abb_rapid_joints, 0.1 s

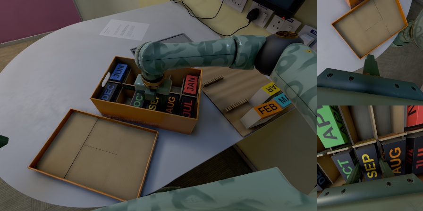R joints 87 22 -92 100 109 -103 136, 460 -57 95, 0 0 -100, -42 -91 0, 51. L joints 97 88 -82 131 140 -106 4, 339 325 224, -8 -24 -97, -95 -27 14, 0. Torso joints 273. Base. Head -11 57. Camera 161 -14 544, 53 -11 -84, -20 -98 0
T_ROB_R: MoveAbsJ [87.4,22.2,-92.3,100.5,108.8,-102.8,136.2], vmax, fine, tool0;
T_ROB_R: g_MoveTo 51.2;
T_ROB_L: MoveAbsJ [97.4,87.6,-81.8,131.0,140.3,-106.0,3.9], vmax, fine, tool0;
T_ROB_L: g_MoveTo 0.0;
Set_torso [272.9];
Set_base [0.0,0.0,0.0];
Set_head [-11.4,57.3];

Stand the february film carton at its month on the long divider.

T_ROB_R: MoveAbsJ [88.3,22.4,-92.3,101.2,109.8,-103.2,136.7], vmax, fine, tool0;
T_ROB_R: g_MoveTo 60.2;
